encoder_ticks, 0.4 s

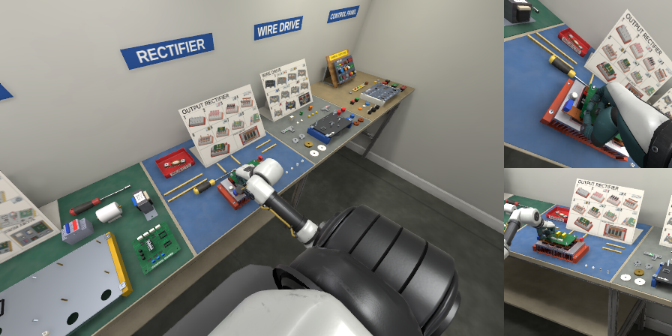R joints -8 25 119 17 -68 14, 422 -318 83, 9 1 -100, 100 -2 9, 1, tips 18 35 106, 19 57 108, 6 44 70, -9 41 62, -21 40 56. Torso joints 447. Base. Head -40 48. Camera 51 -56 699, 51 -43 -74, -64 -77 0
1961,2329,3403,2237,1278,2204,1,18,35,106,19,57,108,6,44,70,-9,41,62,-21,40,56,447,0,0,2048,1594,2592

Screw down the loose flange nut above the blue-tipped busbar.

2036,2081,3329,1774,1152,2491,0,19,38,105,20,52,106,6,44,69,-10,41,62,-21,40,56,447,0,0,2048,1594,2592
